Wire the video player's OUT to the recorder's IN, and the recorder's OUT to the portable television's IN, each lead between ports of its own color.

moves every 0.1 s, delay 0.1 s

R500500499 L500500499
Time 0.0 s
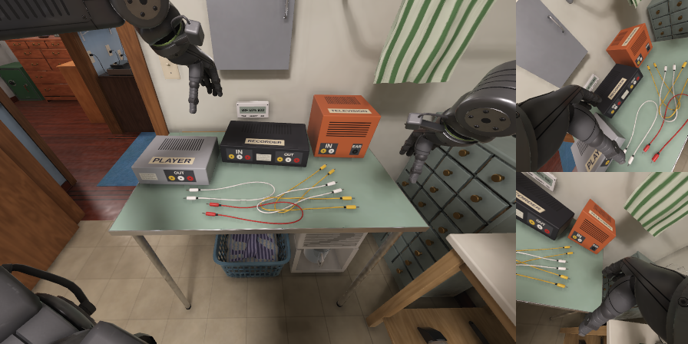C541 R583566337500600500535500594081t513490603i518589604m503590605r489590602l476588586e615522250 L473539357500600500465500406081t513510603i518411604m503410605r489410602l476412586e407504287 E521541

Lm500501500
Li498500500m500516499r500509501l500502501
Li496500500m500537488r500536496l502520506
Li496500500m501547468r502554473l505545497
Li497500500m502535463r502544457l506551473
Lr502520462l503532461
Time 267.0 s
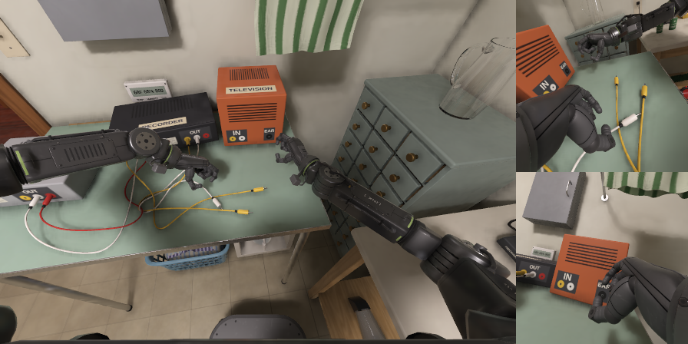C550 R515611369433556549499433574013t514521590i514558591m505537562r492534555l482533550e597600278 L463618338523592470420500439013t514479590i514443591m505463562r492466555l482467550e390553284 E500550

L507509491500498500500
L513515484501497501500
L516520480501496501500
L515524480501496500500
L512526484500497500500
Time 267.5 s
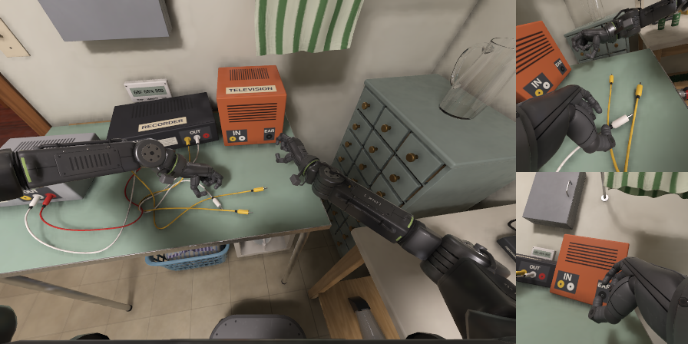C550 R515611369434556549499433575013t514521590i514558591m505537562r492534555l482533550e597600278 L467623334524593471423500437013t514479590i514443591m505463562r492466555l482467550e390553284 E500550

L508523490
L505517494
L502510497
hold
hold
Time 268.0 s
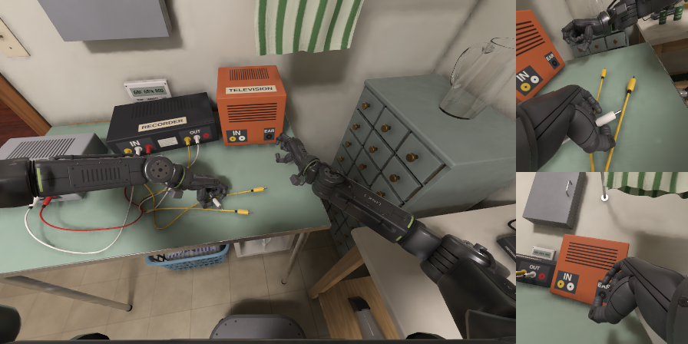C550 R515611369434556549499433575013t514521590i514558591m505537562r492534555l482533550e597600278 L470630330524593471424500435013t514479590i514443591m505463562r492466555l482467550e392556286 E500550

hold
L500501499
hold
Lt500495500i500505500
hold
Li500505500
Li500505500
Lt500499500i500505500
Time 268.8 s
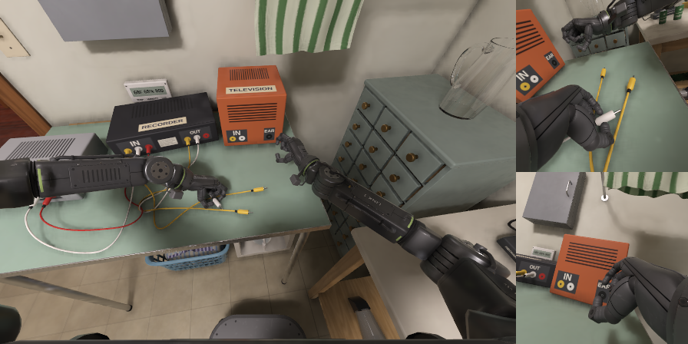C550 R515611369434556549499433575013t514521590i514558591m505537562r492534555l482533550e597600278 L470631330524593471424500435007t514475590i515447592m505463562r492466555l482467550e392556286 E500550

Lt500498500i500505500
Lt500497501
Lt501498499i501503498
Lt501492496i502509494m500500498r500500498l500499499
Lt502486492i503514491m500500497l501500498
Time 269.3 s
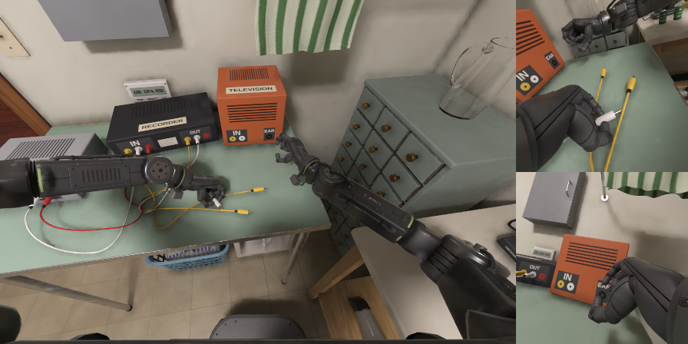C550 R515611369434556549499433575013t514521590i514558591m505537562r492534555l482533550e597600278 L470630330524593471424500435003t514473591i515451592m505463562r492466555l482467550e392556286 E500550

Lt502485492i503514491r500500497l501500498
Lt502484492i503515491m500500497l501500498
Lr499500498l500500498
Lm500500497r499500498l500500498
Lt502484491r500500498l500500498
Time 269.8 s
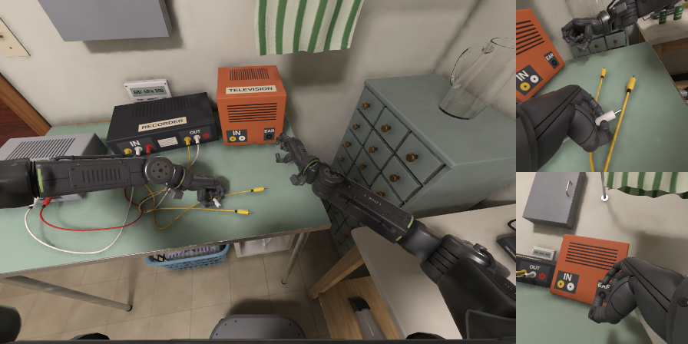C550 R515611369434556549499433575013t514521590i514558591m505537562r492534555l482533550e597600278 L470631330524593471424500435001t515472590i515453591m505463558r492466552l483467547e392556286 E500550

hold
L500499500m500500498r500499498l500499498
R500501500 L502491502
R500501501 L503483506500499500500e502489503
R500501503 L505480511499495501500m500499498r500499498l500499499e505483507
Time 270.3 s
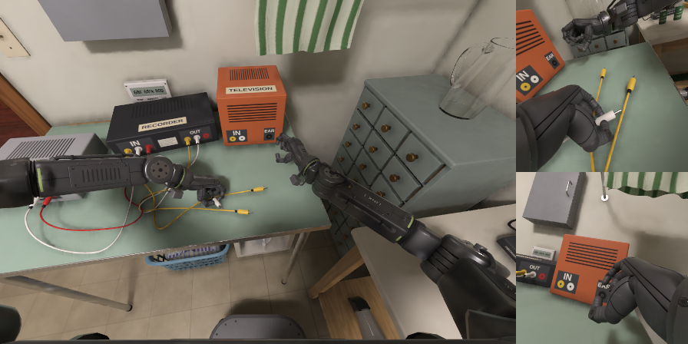C550 R515611369434556549499433575013t514521590i514558591m505537562r492534555l482533550e597600278 L470630331524593471424500435001t515472590i515453592m505463555r492465549l482466544e392556286 E500550

R500500503 L507483514497489501500
R500501504 L507488514496483502500
R500501505 L506492514495479503500
R500501505 L506495513494477503500e512481511
R501501505 L507497514494476503500e510490509
